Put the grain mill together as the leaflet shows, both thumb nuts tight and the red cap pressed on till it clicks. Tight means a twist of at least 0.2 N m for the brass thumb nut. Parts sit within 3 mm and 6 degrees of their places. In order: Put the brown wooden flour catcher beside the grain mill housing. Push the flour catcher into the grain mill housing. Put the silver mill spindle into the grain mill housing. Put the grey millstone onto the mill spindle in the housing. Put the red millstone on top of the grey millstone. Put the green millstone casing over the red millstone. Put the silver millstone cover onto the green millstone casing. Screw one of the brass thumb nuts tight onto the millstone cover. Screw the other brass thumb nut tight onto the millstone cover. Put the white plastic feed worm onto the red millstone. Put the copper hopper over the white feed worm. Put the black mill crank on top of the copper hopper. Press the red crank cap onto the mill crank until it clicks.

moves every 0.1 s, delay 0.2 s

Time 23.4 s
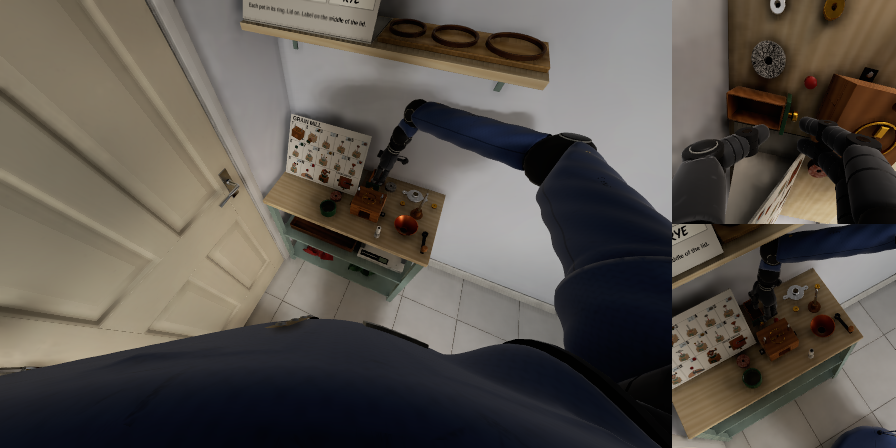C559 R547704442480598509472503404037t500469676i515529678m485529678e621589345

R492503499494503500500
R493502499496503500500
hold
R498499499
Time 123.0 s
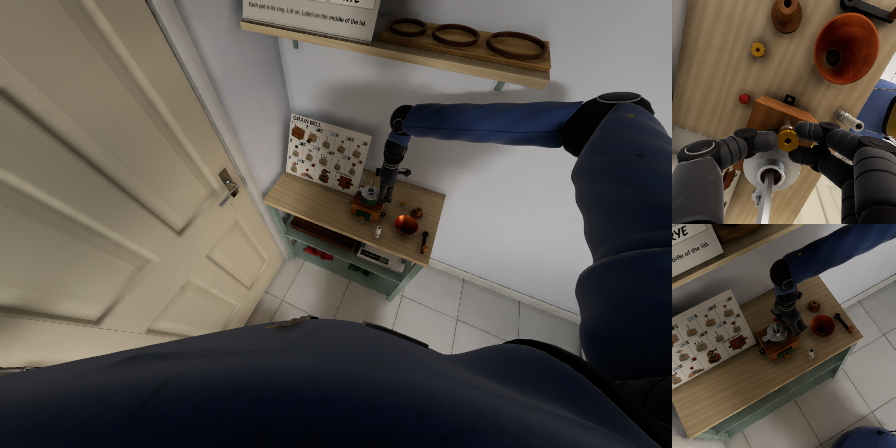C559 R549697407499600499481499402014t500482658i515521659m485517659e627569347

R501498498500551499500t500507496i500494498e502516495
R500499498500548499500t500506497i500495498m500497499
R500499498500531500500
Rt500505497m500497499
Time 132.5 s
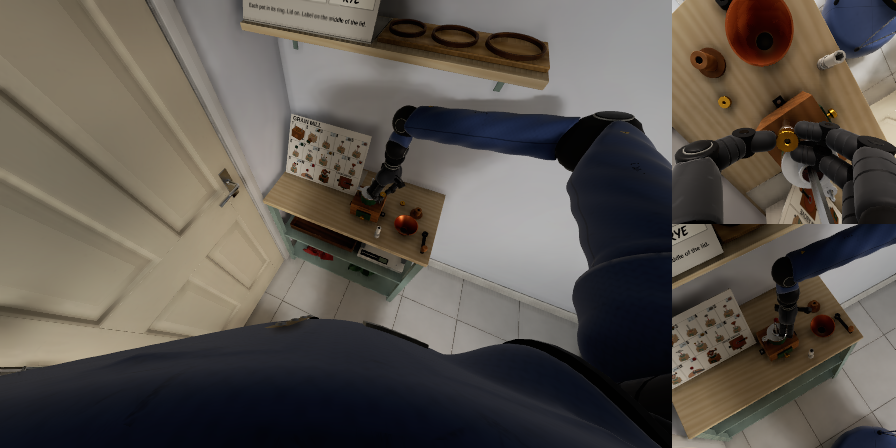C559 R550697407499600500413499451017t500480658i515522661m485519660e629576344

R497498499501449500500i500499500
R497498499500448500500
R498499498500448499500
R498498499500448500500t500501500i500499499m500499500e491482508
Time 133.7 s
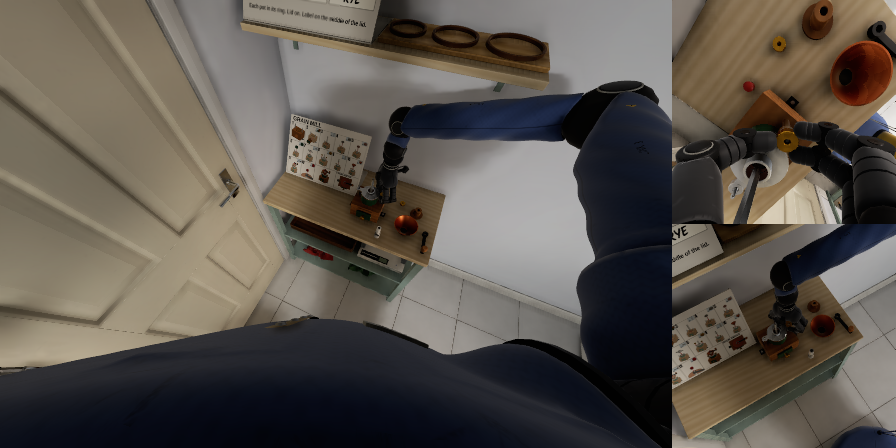C559 R549698407500600499513499401014t500482657i515520659m485517658e626565348

R501498499500551500500t500506497i500495498m500497499
R501498498500551500500t500502499i500498499m500499499
R501498498500550500500t500499500i500501500m500501500e503514495
R500499498500521500500t500498499i500502499m500502499
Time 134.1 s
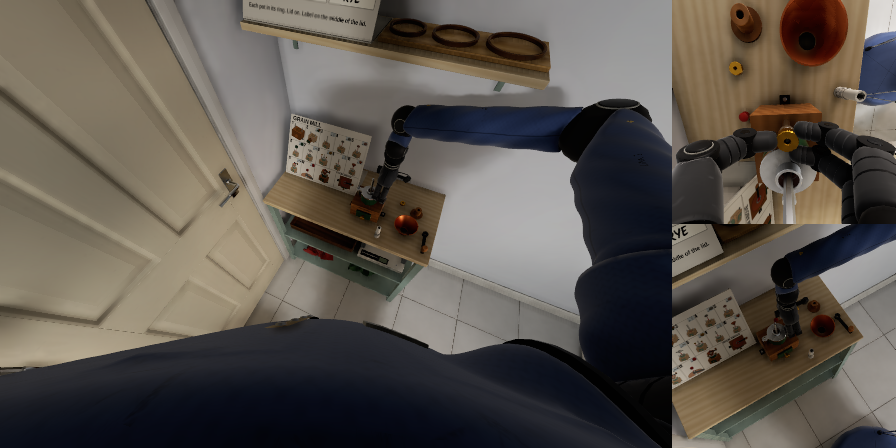C559 R549697407499600500442499419014t500482658i515520660m485517659e628572345

R498498499500482499500t500498499
R497498500500456499500
R497498500500449500500
R498499499500448500500e495484506
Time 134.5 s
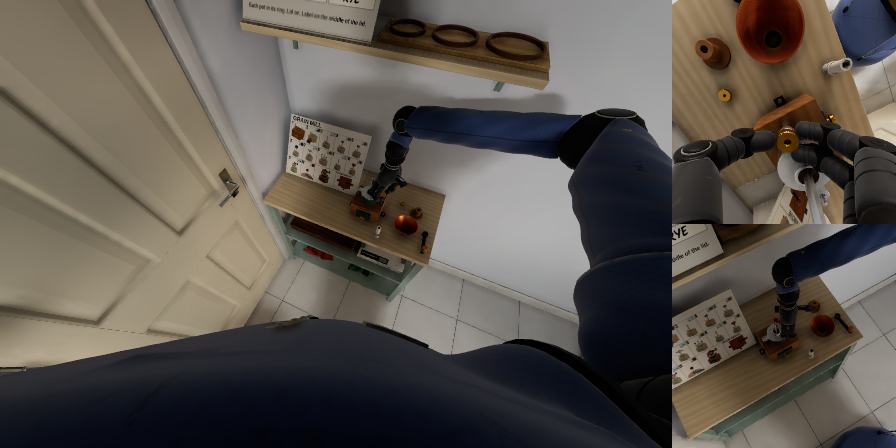C559 R549698407499600500421499439019t500479658i515522659m485520659e629574345

R498498499501449500500i500499500
R497498499501449500500
R497499498500449500500t500501501i500501501m500502502
R497499498500448500500t500503500i500499500m500500501e492484507
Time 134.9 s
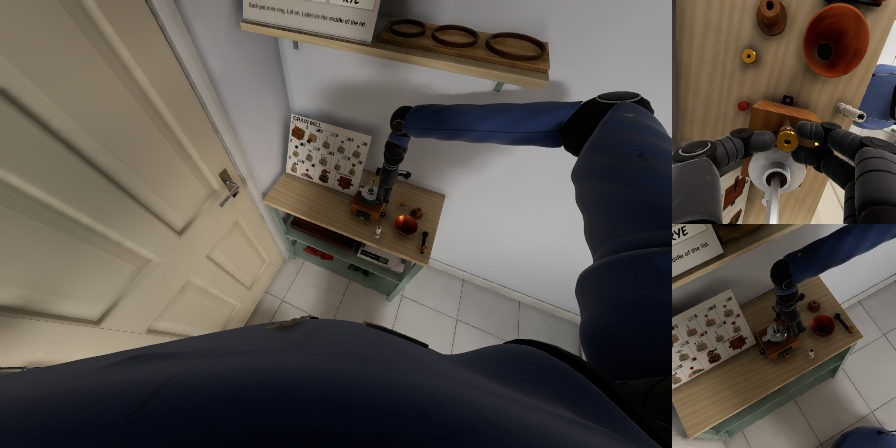C559 R549698407500600499484499401020t500479657i515523659m485520658e627568348

R498498498500460500500t500507498i500496499m500496499
R499498499500498500500t500511494i500491496m500491496
R500498499500534500500t500513493i500490495m500490495
R501498499500550500500t500511494i500491496m500492497e506519494
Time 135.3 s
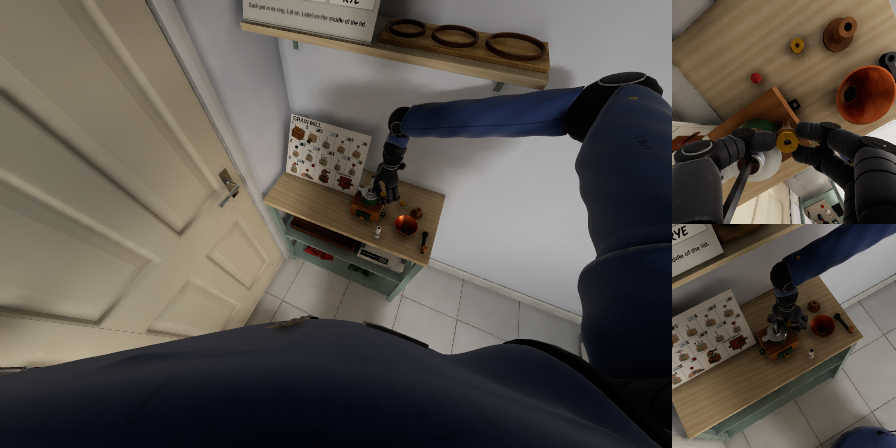C559 R548698407500600499550499414018t500480658i515522659m485520659e624561350

R501498499500552500500
R501498499500552500500t500510495i500492497m500494498
R501498499500551500500i500493497e505516494
R501498498500551500500t500506497i500495498m500496499
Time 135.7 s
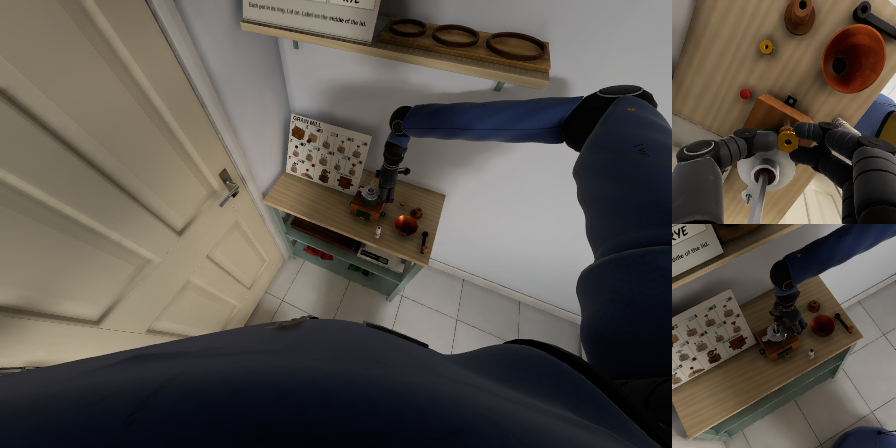C559 R549698407499600499493499400014t500482657i515520659m485517658e627567347

R500498498500551500500t500502499i500498499m500499499
R500498498500550500500t500499500i500501500m500501500
R500499498500522499500t500498500i500502500m500502500
R498499499500482499500e496493504
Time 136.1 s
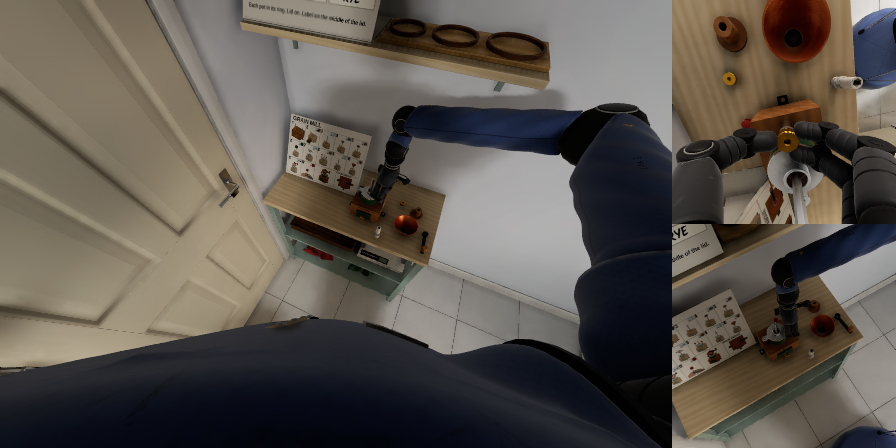C559 R549697407499600500428499431015t500481658i515520659m485518659e629574345

R497498500500456500500
R497498500500449500500m500500499
R498499499501449500500t500500499
R497498499501449500500i500499499e494483507
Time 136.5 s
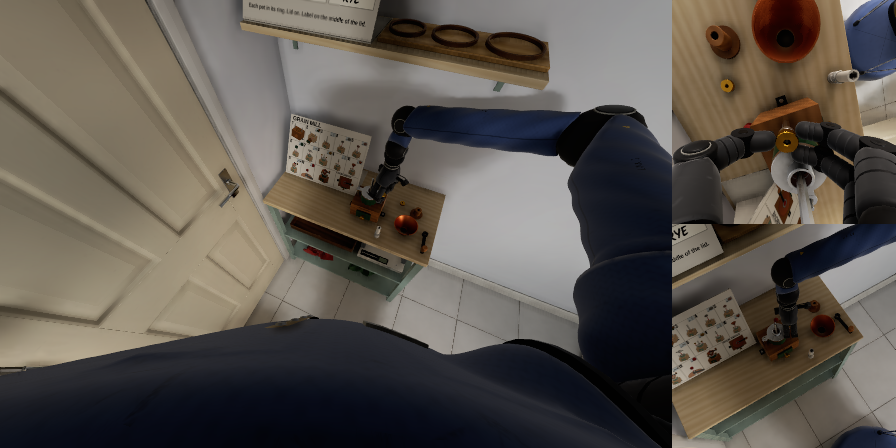C559 R549698407499600500434499425019t500479658i515522659m485520659e628573346

R497498498500449500500i500498499
R497498498500448500500t500500501i500500501m500501502
R497499498500447500500t500502500i500499501m500499501
R498498499500460500500t500506498i500496499m500496499
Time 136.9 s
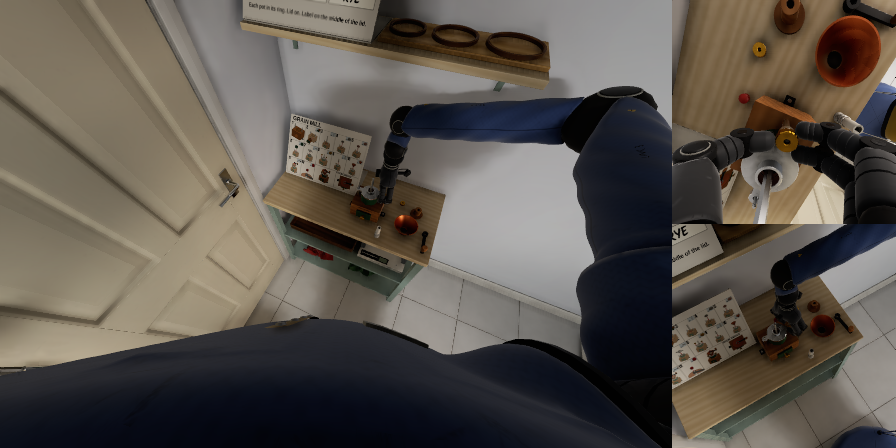C559 R549697407500600499502499400019t500479657i515522659m485520658e626565348

R499498499500499500500t500511494i500491496m500492496
R500498499500535500500t500512493i500490495m500491495e503511497
R501498499500550500500t500510495m500493497
R501498499500551500500t500510495i500491496m500493497
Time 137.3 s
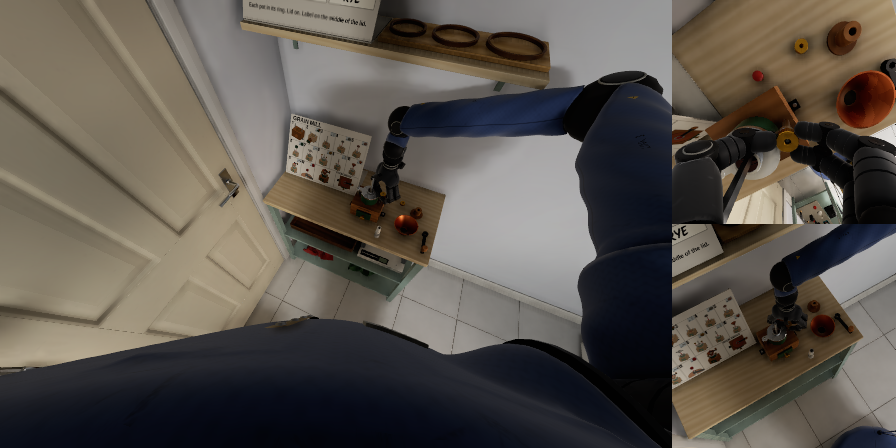C559 R548697407500600499546499411015t500481657i515521659m485518659e625562350

R501498499500552500500t500510496i500492497m500494498
R501498499500552500500t500509496i500493497
R501498499500551499500t500506497i500495498m500497499e504516494
R501498498500551499500t500502499i500498499m500499499
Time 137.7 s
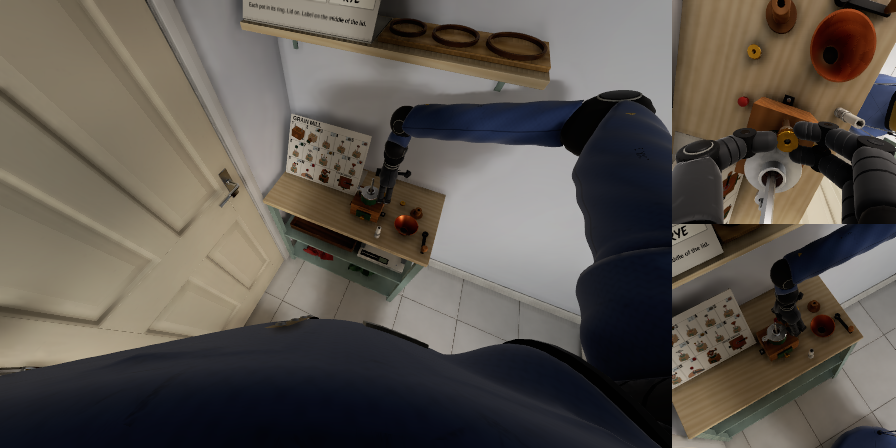C559 R549698407499600499475499403014t500482657i515520659m485517658e627569347

R500498498500549500500t500499500i500501500m500501500
R499499498500521500500t500497499i500502499m500502499
R499499499500482500500t500498499e498493503
R497498500501457499500
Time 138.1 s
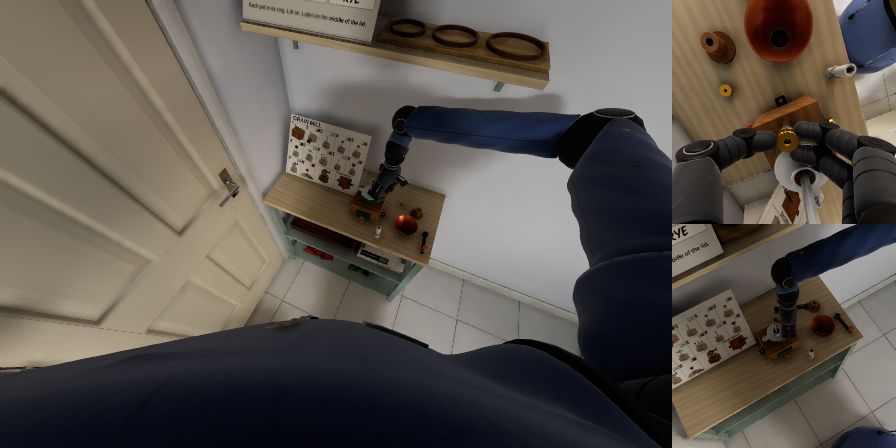C559 R550698407499600500417499445016t500481658i515521660m485518659e629576344

R497498500501450500500
R497499499500449500500
R498498499500448500500i500499500
R497498498500449500500i500498500e493483507
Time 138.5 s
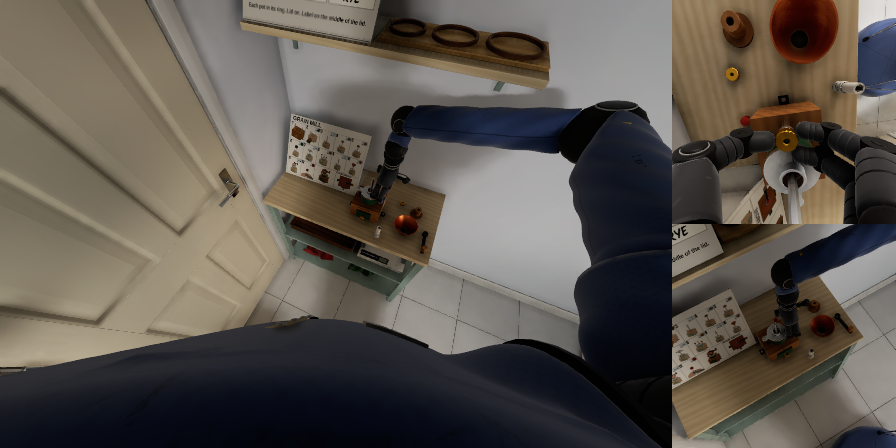C559 R549698407499600500448500414020t500478657i515523659m485520658e628571346

R498498498500449500500t500501501i500501501m500501502
R497498498500448500500t500504500i500499500m500499501
R498499498501460500500t500507498i500496499m500496499
R499499499500498500500t500512494i500491496m500491496
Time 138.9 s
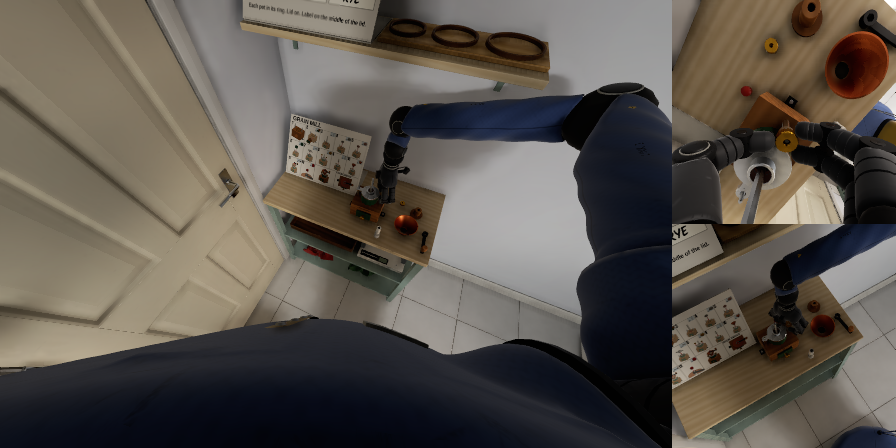C559 R548698407500600499520499402020t500478657i515522659m485520659e625564349

R500498499500534500500t500513493i500490495m500490495e503511497
R501498499500550500500i500490496m500491496
R501498499500553500500t500511495m500492497
R501498499500553500500t500510495i500492497m500494498
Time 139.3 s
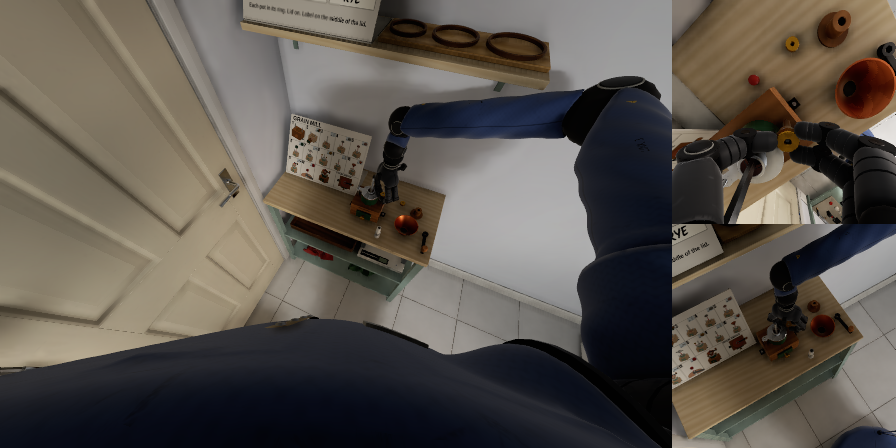C559 R548698407500600499531499405014t500482657i515520659m485517658e625563349

R501498499500552500500i500493497
R501498498500552500500t500508496i500494498m500496498e503517495
R501498498500551500500t500507496i500495498m500496498
R500498498500549499500t500506497m500497499
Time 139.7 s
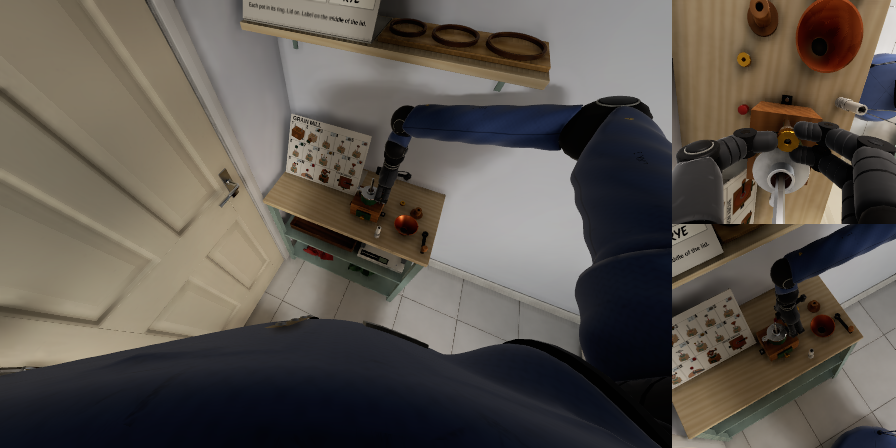C559 R549698407499600499457499410014t500482658i515520659m485517659e628571346

R500499498500534499500i500495498
R499499498500515500500
Rt500505498i500496498
hold
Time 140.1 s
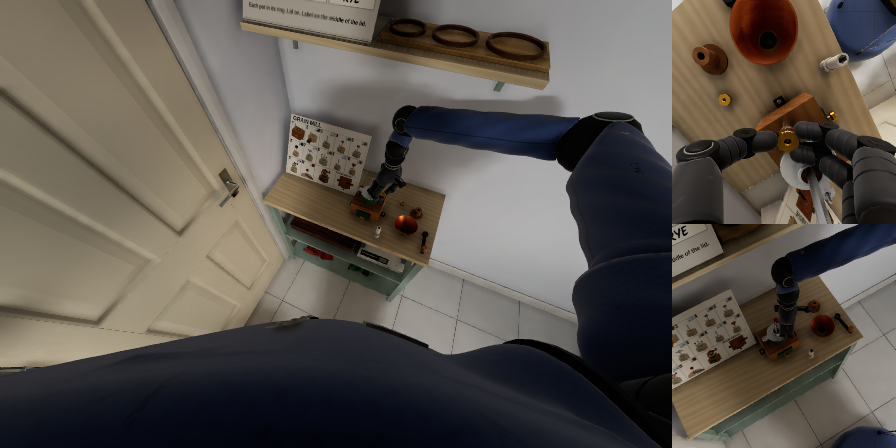C559 R550698407499600500411499454015t500482658i515520659m485518659e629576344

Rt500504498m500497499
Rt500502499i500498499m500499499
R499499499500498499500t500499500i500501500m500501500
R498499499501482499500t500498500i500502500m500502500e498493503
R498499499501462500500t500498500i500502500m500502500
R498498500500451500500m500502500
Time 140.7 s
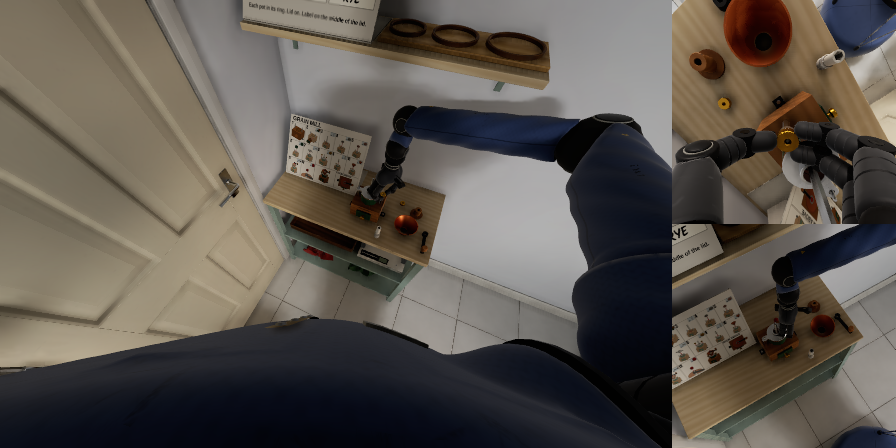C559 R550698407499600500410499456016t500481658i515521660m485519659e629577344

R497498500500449500500i500499500
R497498499500450500500e494483507
R498498499500449500500
R497498499500448500500t500499501i500498501m500499501
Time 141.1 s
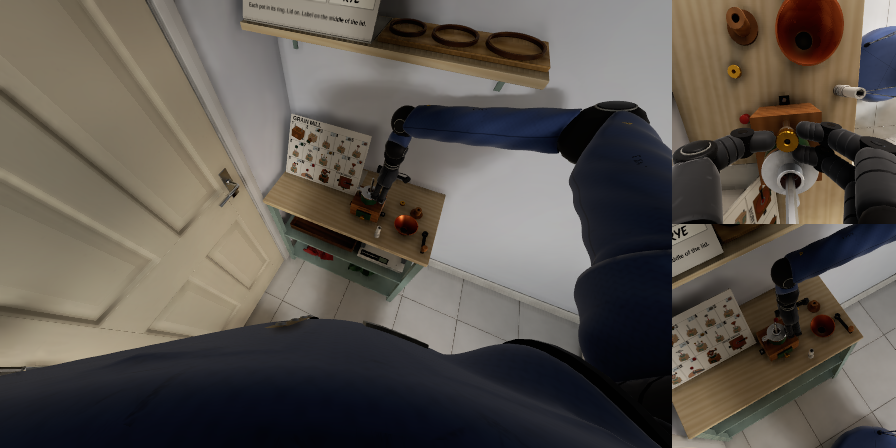C559 R549698407499600500453499412020t500479658i515523660m485521659e628571346

R497499498500447500500t500501500i500499500
R497498498500447500500t500503499i500498499m500498499
R498498498501470500500t500507497i500496498m500496498
R499499499500512500500t500510495i500492496m500492496e502503498
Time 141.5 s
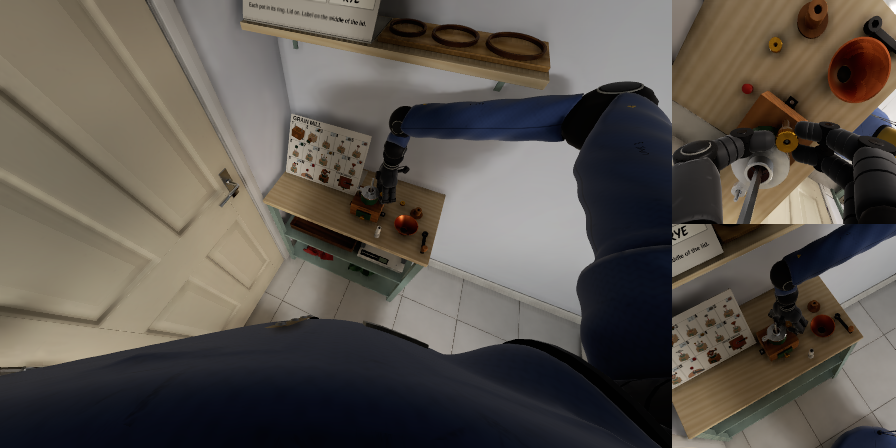C559 R549698407500600499527499404020t500478659i515521660m485520660e625564349

R501498500500542500500t500510494i500491496m500492496
R501498500500552500500t500510495m500493497
R501498499500552500500m500494498
R501498499500551500500t500509496
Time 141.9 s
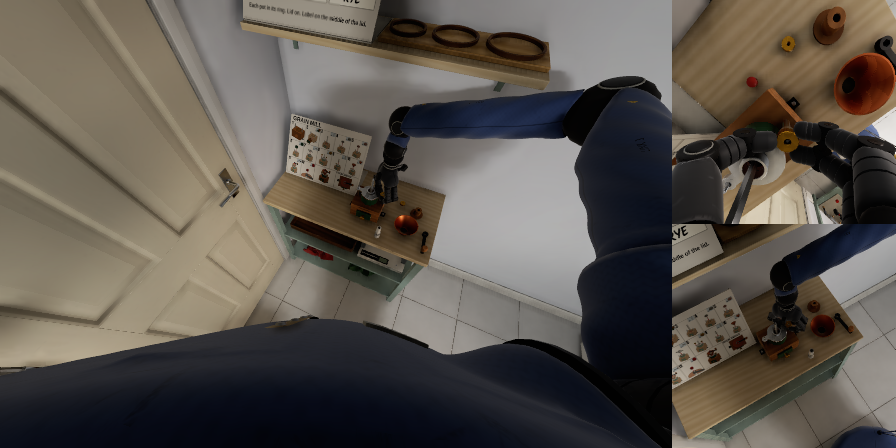C559 R549698407500600499525499403015t500482657i515520659m485518659e626564349

R501498499500551500500t500508496i500493497m500495498e504514495
R501498498500551500500t500504498i500496499m500497499
R501498498500551500500t500500499i500499500m500499500
R500498498500544500500t500499500i500501500m500501500
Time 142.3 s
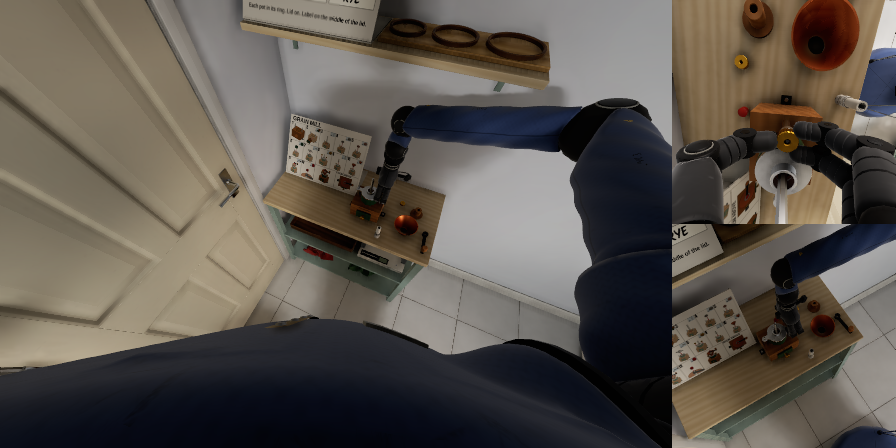C559 R549698407499600499453499412014t500482658i515520659m485517659e628571346

R499499499500510499500t500498499i500502499m500502499
R499499500500472499500
R497498500500453500500t500499500e494486507
R497498499500449500500
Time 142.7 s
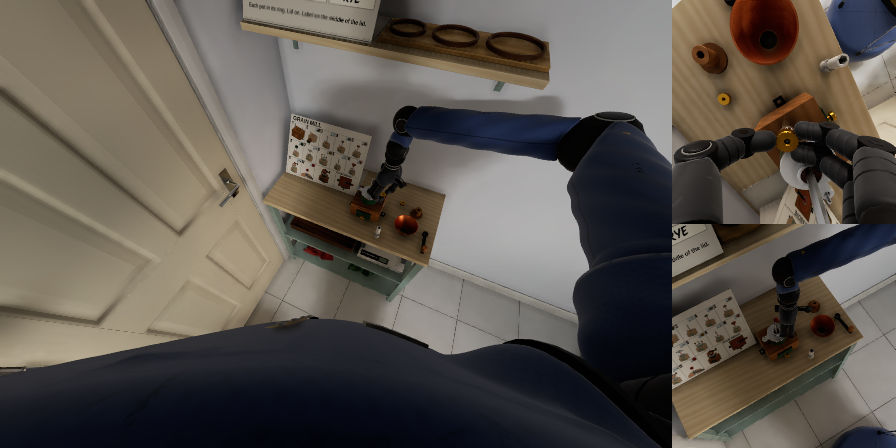C559 R550698407499600500416499446018t500480658i515521660m485519659e629576344

R497498499501448500500
R498499499501449500500i500499500e495484506
R498498499500449500500t500500501i500499501m500500502
R497498499500449500500t500502500i500500501m500500501
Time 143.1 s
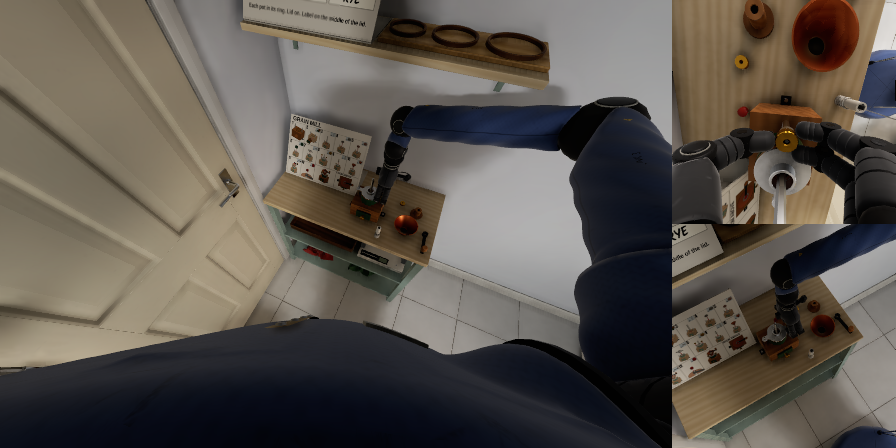C559 R549698407500600500471500404020t500478658i515522659m485520659e627570347

R497499498500448500500t500504499i500499500m500498500
R498498498500470500500t500507497i500495498m500495498
R500498498500511500500t500511494i500491496m500491496
R500498499500542500500t500511494i500491496m500491496e504514496
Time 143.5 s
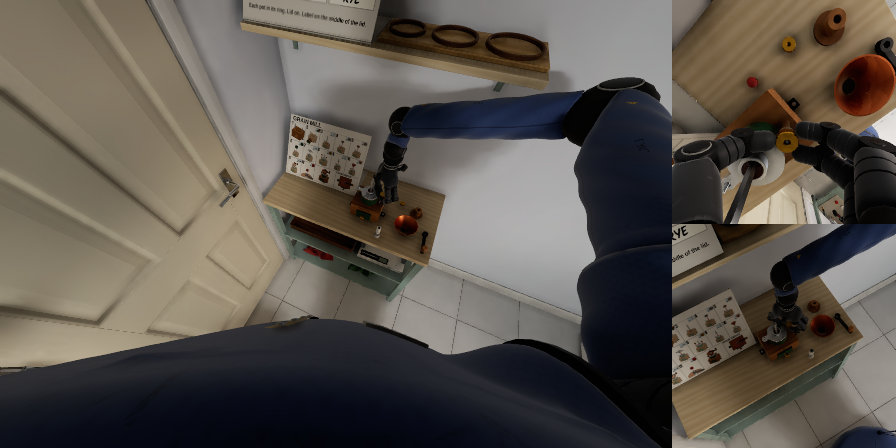C559 R548698407500600499544500410019t500480658i515522660m485520660e625562349

R501498499500551500500t500511494i500491496
R501498499500552500500t500510495i500493497
R501498499500552500500t500509496m500494498
R501498499500551500500t500508496i500494498m500495498
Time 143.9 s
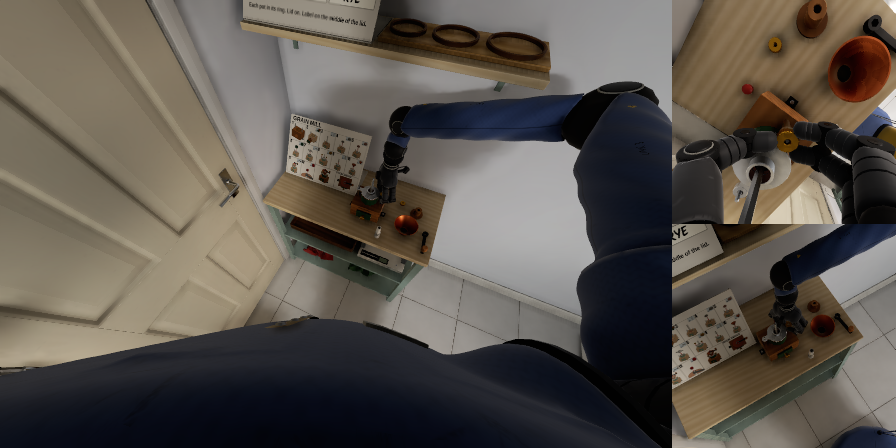C559 R549698407500600499507499400014t500482657i515520659m485517659e626566348

R501498498500551500500t500505498i500497499m500497499e504516494
R501498498500551500500t500500499i500499500m500499500
R500499498500544499500t500498500i500501500m500501500
R499499499500510500500t500498499i500502499m500502499
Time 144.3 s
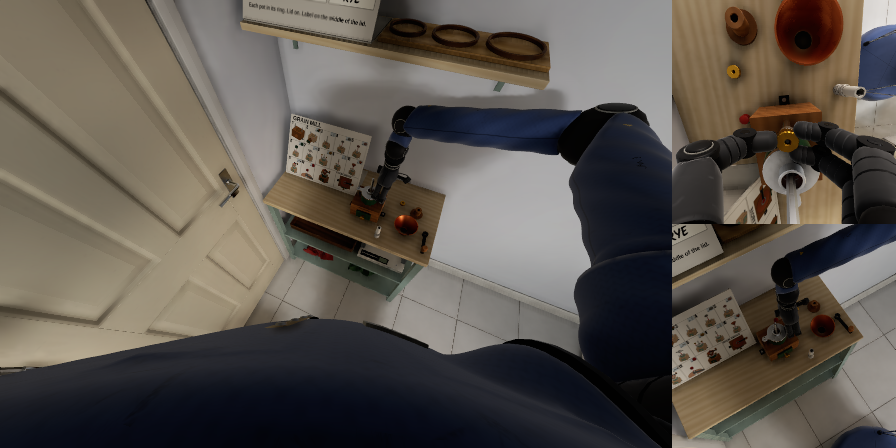C559 R549698407499600500437499422015t500482658i515520660m485518659e629573345

R498499500500473500500e497492504
R498498500500453500500
R497498499501448499500
R497498499501448500500
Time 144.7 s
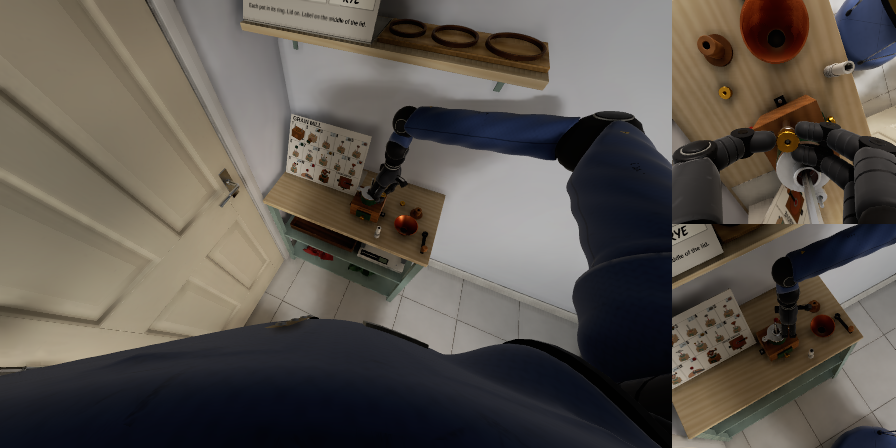C559 R549698407499600500424499435019t500479657i515522659m485520659e629575345

R497498499500449500500i500499500e495483506
R498498499500449500500t500500501i500499501m500500501
R497498499500449500500t500501501i500500501
R497499497500448500500t500503500i500499500m500498500
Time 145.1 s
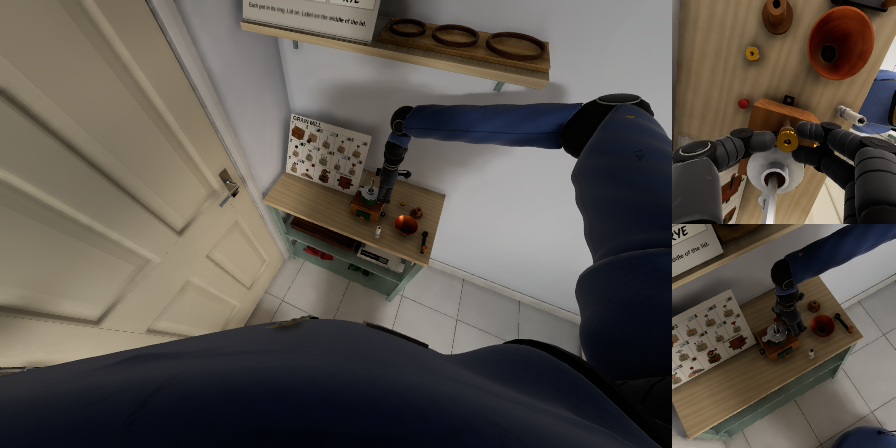C559 R549698407499600499489499401020t500479657i515522659m485520659e627568347

R498499498500470500500t500507497i500496498m500495498
R500499499500511500500t500511494i500491496m500491496e501502499
R500498500500541500500t500512494i500491496m500491496
R501498499500552500500
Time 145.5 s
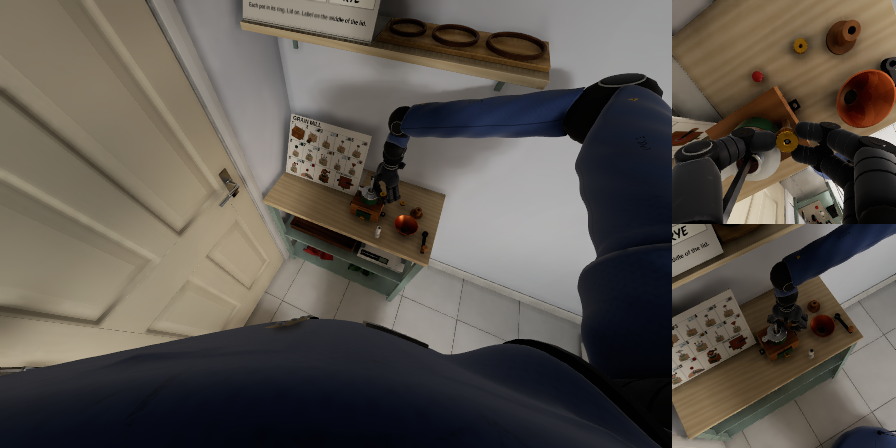C559 R548698407500600499551499414018t500480658i515521659m485519659e625562350

R501498499500552500500
R501498499500552500500t500510495i500493497m500494497
R501498498500551500500t500509496i500494498m500494498e505515494
R501498498500551500500t500505498i500496499m500497499
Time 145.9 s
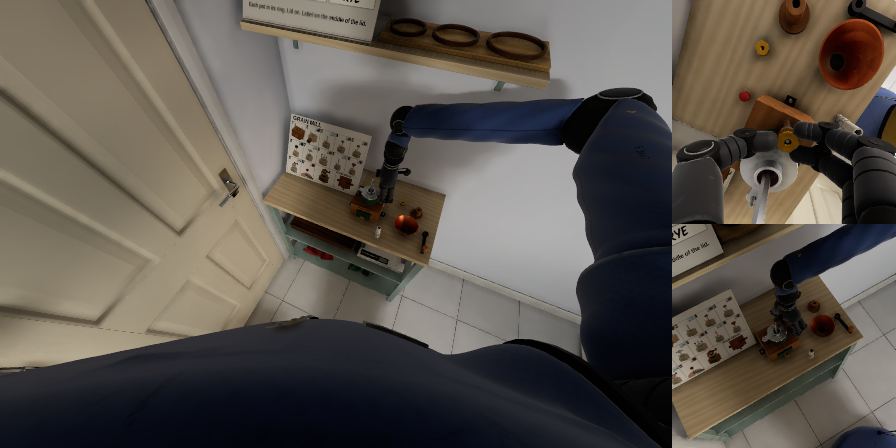C559 R549698407499600499488499401014t500482658i515520659m485517659e627568347

R501498498500551499500t500501500i500499500m500499500
R500498498500544499500t500499500i500501500m500501500
R499499499500510500500t500498499i500502499m500501499
R498499499500473500500m500501499
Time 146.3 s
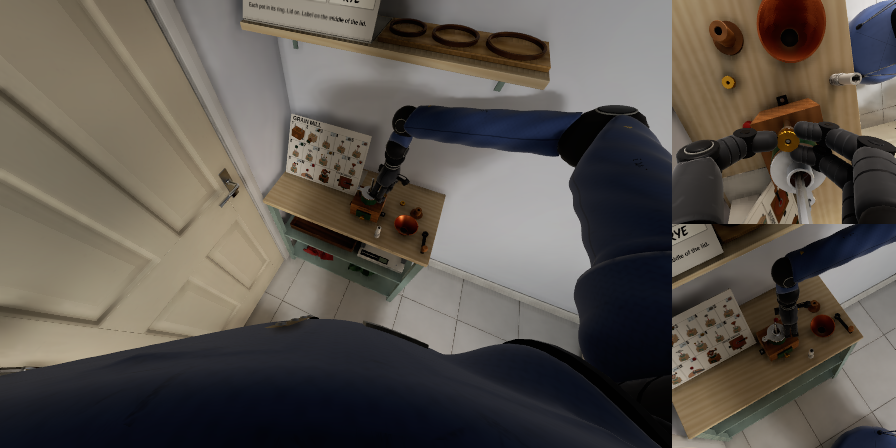C559 R550698407499600500424499435016t500481658i515521660m485519660e629574345

R497499500500453500500e495486506
R497498500501448500500
R497498499501449500500i500498500
R498499498500449500500e495485506
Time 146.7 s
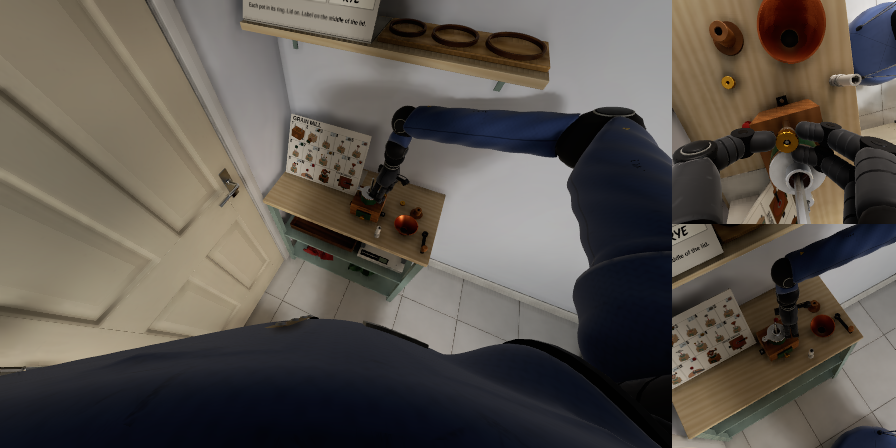C559 R549698407499600499438499422019t500479658i515522659m485520659e628573345

R498498499500449500500t500499501i500499501m500502501
R497498499500448500500t500501501i500501501m500500501
R497498498500448500500t500503500i500499500m500498500
Rt500507497i500496498m500494498
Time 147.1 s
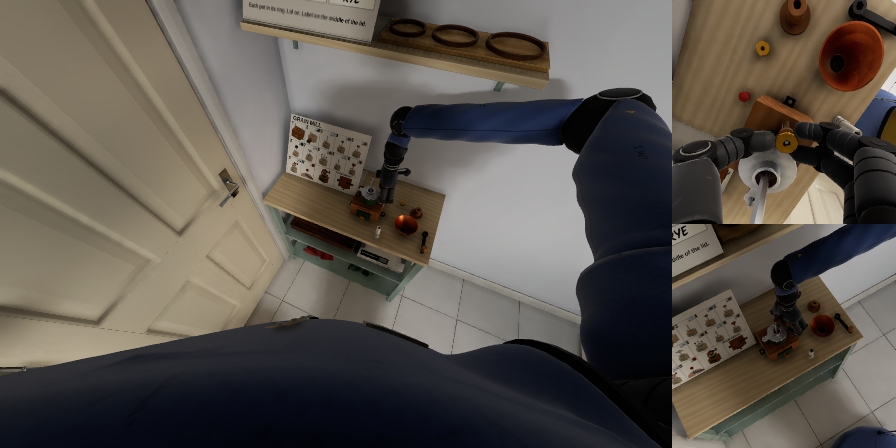C559 R549698407499600499508499400020t500479658i515521659m485520659e626566348

R499499499500511500500t500511494i500492496m500491496e501502499
R500499499500542500500t500511494i500491496m500491496
R501498499500552500500t500510495i500492497
R501498499500553500500
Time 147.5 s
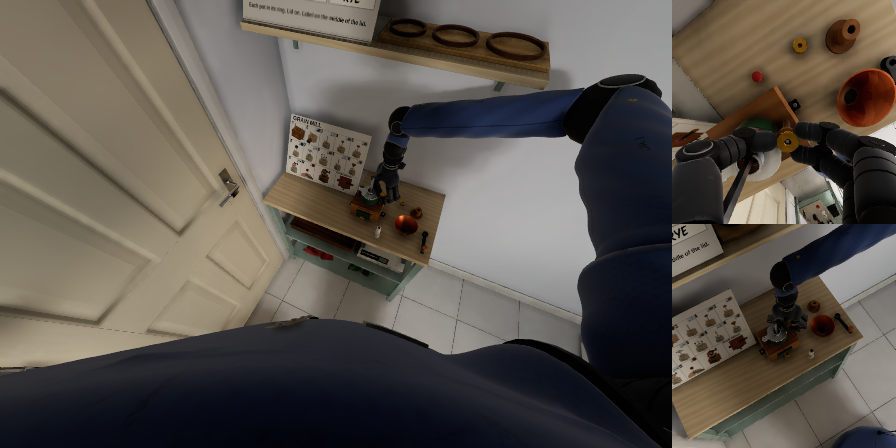C559 R549698407500600499543499410016t500481657i515520659m485519659e625562349

R501498499500552499500m500493497
R500498499500551499500t500509496i500494498e503515495
R500498498500551500500t500508496i500495498m500494498
R500498498500551500500t500507496
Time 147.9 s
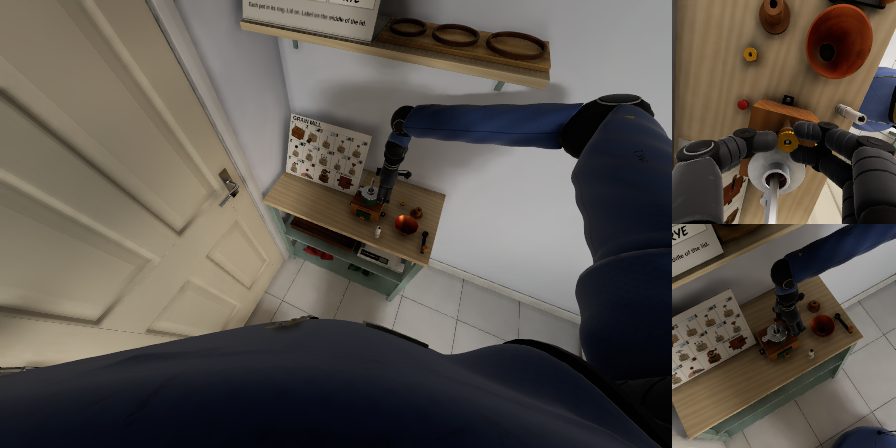C559 R549698407499600499469499405015t500482658i515520659m485518659e627570346

R500499498500546500500m500495498
R499499499500528500500t500506497i500496499
R499498499
Rt500505498i500498499m500495498
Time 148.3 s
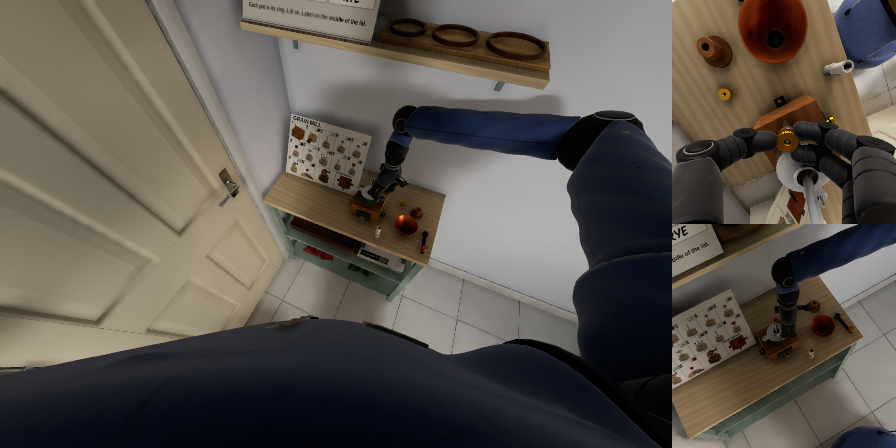C559 R550698407499600500414499449015t500482658i515519659m485519660e630576344

Rm500494497
hold
hold
Rt500502499i500499499m500497499
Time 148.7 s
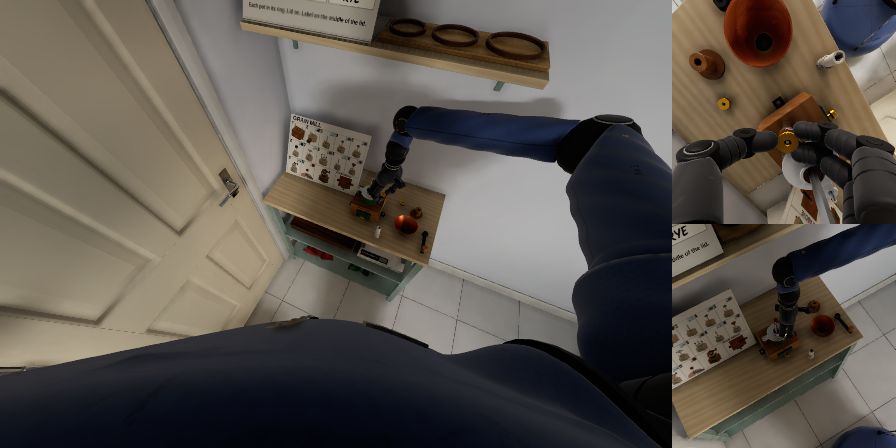C559 R550698407499600500410499456015t500481658i515519659m485519660e630577344

Rt500499500i500500501m500500501
R498499500500487499500t500498500i500502500m500502500
R498499500500466499500t500498500i500502500m500502500e495488506
R497499500500453500500
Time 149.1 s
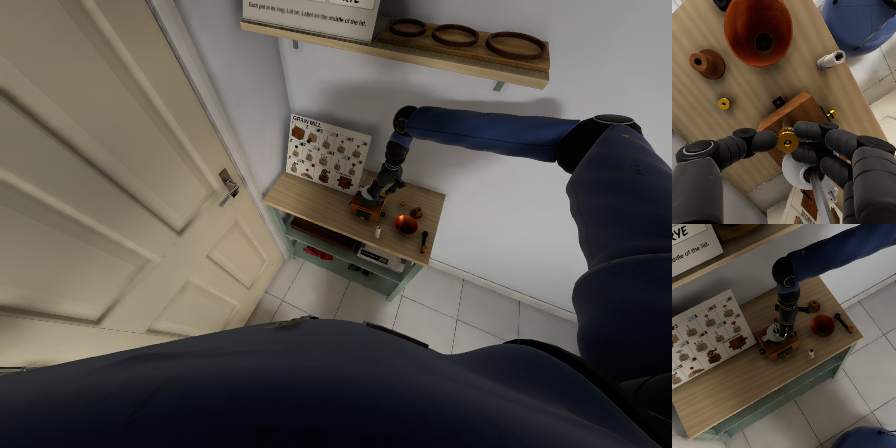C559 R550697407499600500410499456017t500481658i515520660m485520660e630577344

R497499500500449500500i500501500m500502500
R498499499500449500500
R498498499501449500500e495484506
R498498498501449500500
